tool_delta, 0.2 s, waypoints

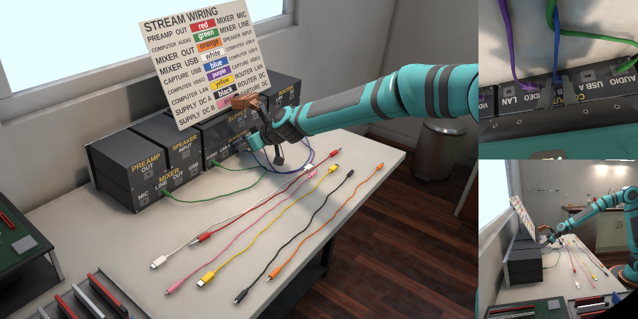R 18 641 1036, -57 64 52, -67 1 -74, 17. Camera 677, 0 56 83, 100 0 0

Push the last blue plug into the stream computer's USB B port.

R497501503499498500483
